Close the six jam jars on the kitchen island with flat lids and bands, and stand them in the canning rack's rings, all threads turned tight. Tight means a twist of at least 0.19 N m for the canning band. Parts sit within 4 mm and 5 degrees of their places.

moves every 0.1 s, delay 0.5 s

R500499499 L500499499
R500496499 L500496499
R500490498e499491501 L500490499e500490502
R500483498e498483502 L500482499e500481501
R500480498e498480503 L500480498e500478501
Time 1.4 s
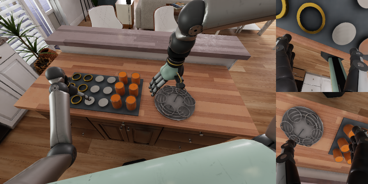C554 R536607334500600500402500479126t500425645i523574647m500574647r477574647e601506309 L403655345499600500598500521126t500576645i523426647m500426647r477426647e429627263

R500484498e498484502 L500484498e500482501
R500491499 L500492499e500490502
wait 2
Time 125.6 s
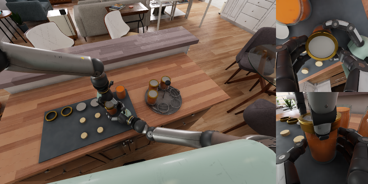C554 R458672339418514556556501583065t500459645i523542647m500541646r477541646e583629278 L456657340500600500594500465066t500542645i523460647m500457647r477469646e411539302

R500496499i500504500m500504500 L497490500m500496500r500487500
R500493500i500501500m500501500r500501500 L493482501500498500500t500502500m500499500r500493500
R500492500i500499500m500499500 L487481505500489500500m500501500r500499500
R500492499500499500500i500498500r500499500 L481485508500479500500m500502500
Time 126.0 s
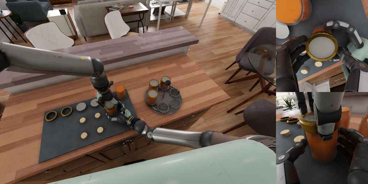C554 R458672339418513555556500583068t500457645i523544647m500543646r477543646e583629278 L456657340500600500594500467070t500543645i523459647m500456646r477466646e411539302

R500492499 L475490511500466500500
R499492500500499500500i500499500m500499500 L472494514500456500500
R499493500 L472498513500452500500m500501500
R500493500500499500500 L472499512500451500500
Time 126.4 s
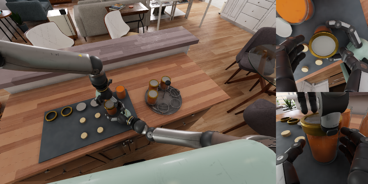C554 R458671338418514555556500583079t500452645i523549647m500548646r477548646e583629278 L455653341500600500595500469081t500550645i523453647m500451647r477452646e410537300

R500495499 L473501512500450501500
L474503512500450501500
L476508511500450501500
L478514510500450501500
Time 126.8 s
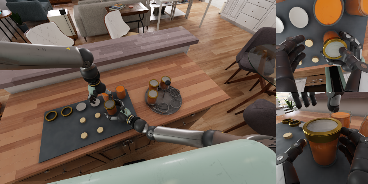C554 R458668339417514554555500584078t500452645i523547647m500548647r477548646e585628279 L445648346500600500599500517079t500549645i523453647m500452647r477453646e403538298

L483522508501451500500
R501499499 L487527506501453500500
L493530502500461501500
L498530500500471501500
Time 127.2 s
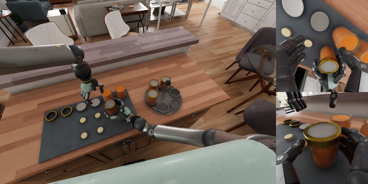C554 R458666339417514554554500584078t500452645i523547647m500547647r477547646e586627280 L432649352500600500560500580079t500549645i523453647m500453647r477453646e398544295

L501526499501484500500
L501520499
L500511499
hold
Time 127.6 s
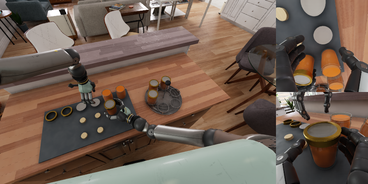C554 R458666339417514554554500584078t500452645i523547647m500547647r477547646e586627279 L424658356500600500489500599079t500549645i523453647m500453647r477453646e397555295

hold
hold
L502504499t500499500i500501500m500502500r500502500
L502510499i500501500m500501500r500501500
